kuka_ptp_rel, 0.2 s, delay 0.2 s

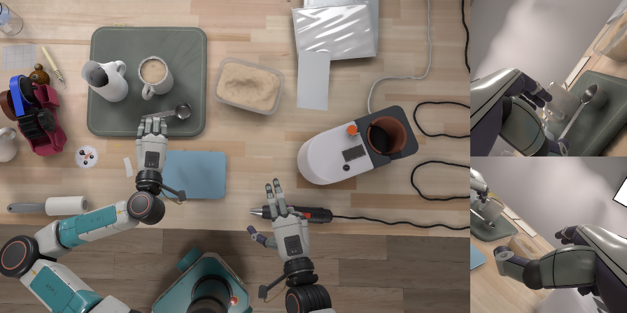R joints 141 5 -137 121 164 31 -25, 448 169 1085, 26 42 -87, 46 73 50, 85, tips 82 26 99, 24 124 108, 4 129 114, -8 29 64, -16 31 56. L joints -45 58 40 139 -4 -76 62, 368 529 1000, 29 56 -78, -70 -43 -57, 61, tips 15 -10 122, 21 -85 123, 4 -85 123, -12 -86 119, -28 -87 105. Torso joints 396. Camera 407 262 1957, 7 8 -99, 73 -69 0

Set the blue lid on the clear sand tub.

R: GRIP(85.4)
L: PTP_REL {A1 -1.75, A2 -3.89, A3 6.12, A4 -0.99, A5 12.36, A6 6.67, A7 -11.35}
